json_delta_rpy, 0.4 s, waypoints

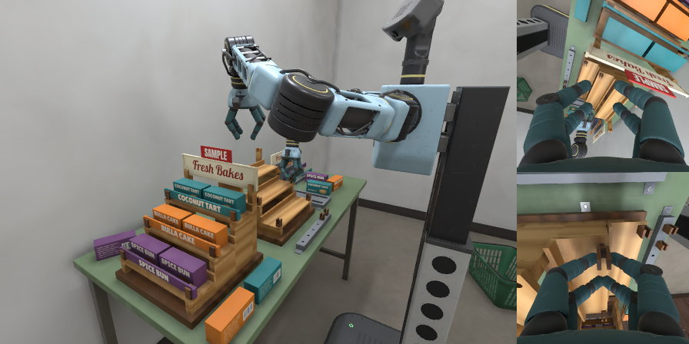R 486 -121 146, -5 24 -97, -100 2 6, 11, tips 18 -13 130, 19 15 130, -19 5 127, -19 -5 127. L 443 281 407, 9 -23 -97, 93 37 0, 30, tips 19 23 131, 19 -23 131, -19 -23 131, -19 23 131. Base. Camera 6 907 532, 51 -80 -31, -85 -53 0

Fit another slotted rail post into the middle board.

{"right": {"position": {"x": -0.2, "y": 0.0, "z": -9.6}, "grip": 0.00, "thumb": {"thumb_x": 0.0, "thumb_y": 21.1, "thumb_z": -10.0}, "index": {"index_x": 0.0, "index_y": -36.0, "index_z": -24.0}, "middle": {"middle_x": 0.0, "middle_y": -25.0, "middle_z": -17.0}, "ring": {"ring_x": 0.0, "ring_y": 24.0, "ring_z": -16.0}}, "left": {"thumb": {"thumb_x": 0.0, "thumb_y": -0.5, "thumb_z": 0.5}, "index": {"index_x": 0.0, "index_y": -0.8, "index_z": 0.1}, "middle": {"middle_x": 0.0, "middle_y": -0.1, "middle_z": -0.1}, "ring": {"ring_x": 0.0, "ring_y": -0.2, "ring_z": 0.0}}, "base": {"forward": 0.1, "left": 0.0, "turn_left": 0.0}}
